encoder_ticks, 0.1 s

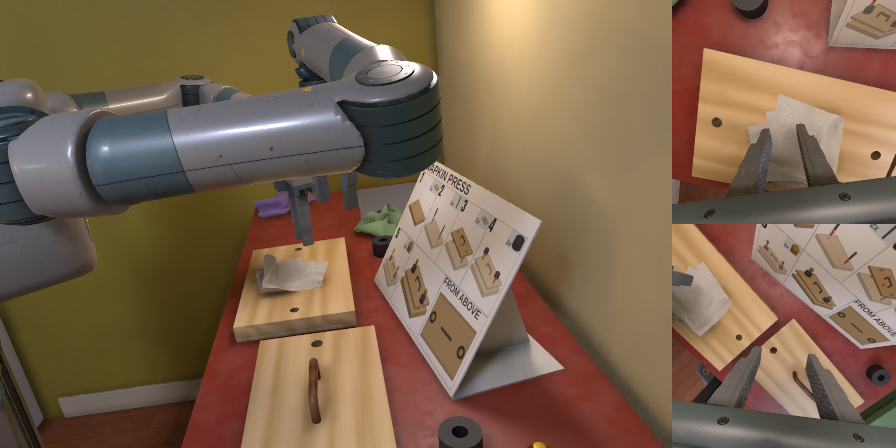R joints 91 45 -76 121 -82 102 -113, 507 -210 278, -1 0 -100, 16 -99 0, 61. L joints 88 22 -99 104 86 -81 73, 560 47 114, 0 0 -100, -17 -99 0, 35. Torso joints 755. Base. Camera 71 -948 565, 47 81 -36, 83 -54 -14
3083,2560,1182,3420,1118,3212,766,61,3049,2301,920,3232,3022,1128,2873,35,755,0,0,2048

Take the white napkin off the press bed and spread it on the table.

3083,2560,1182,3420,1118,3212,766,61,3035,2288,912,3204,3011,1139,2764,32,755,0,0,2048
